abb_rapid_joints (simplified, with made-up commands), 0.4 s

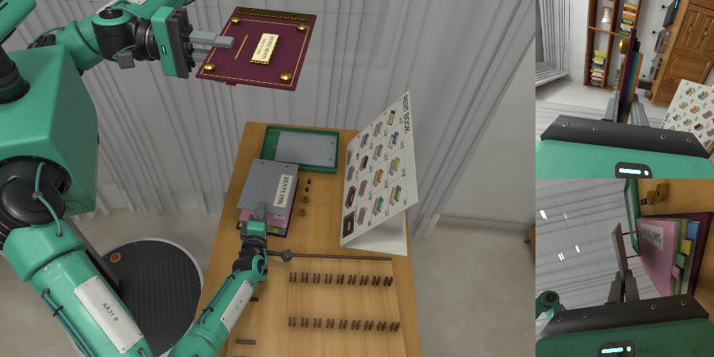R joints 49 55 -87 104 20 23 -55, 543 -114 96, 37 92 -9, -4 -8 -100, 4. L joints 111 8 -71 117 30 -89 -6, 493 -147 640, 90 -44 -2, -3 -2 -100, 19. Torso joints 672. Base. Camera 436 -737 1014, 12 61 -78, 97 -23 -3
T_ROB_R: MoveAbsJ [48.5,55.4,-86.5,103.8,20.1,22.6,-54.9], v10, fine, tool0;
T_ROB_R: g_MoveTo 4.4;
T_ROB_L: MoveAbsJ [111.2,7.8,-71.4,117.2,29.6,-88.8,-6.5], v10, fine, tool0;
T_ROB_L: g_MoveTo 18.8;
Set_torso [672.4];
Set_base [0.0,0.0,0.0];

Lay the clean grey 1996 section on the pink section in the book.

T_ROB_R: MoveAbsJ [48.8,55.4,-86.8,104.0,20.0,21.6,-54.5], v10, fine, tool0;
T_ROB_R: g_MoveTo 0.1;
T_ROB_L: MoveAbsJ [111.3,7.9,-71.8,117.4,28.6,-88.6,-6.5], v10, fine, tool0;
T_ROB_L: g_MoveTo 0.0;
Set_base [-0.1,0.0,0.0];
